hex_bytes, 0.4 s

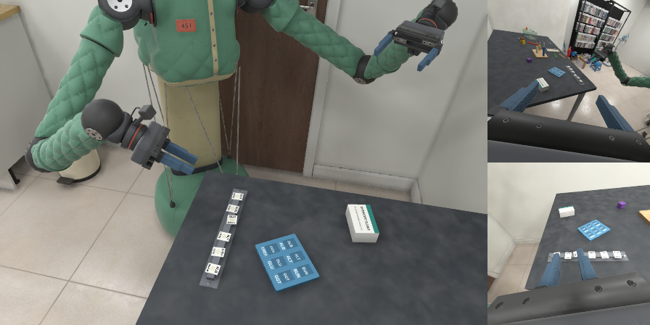R -120 543 638, 86 50 -12, -7 -10 -99, 31. L 403 405 901, -67 30 -68, -71 -2 70, 110. Camera 704, 0 64 76, 100 0 0

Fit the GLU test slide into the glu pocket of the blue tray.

6E1905BD289376C8B8B7E800800800800800800000
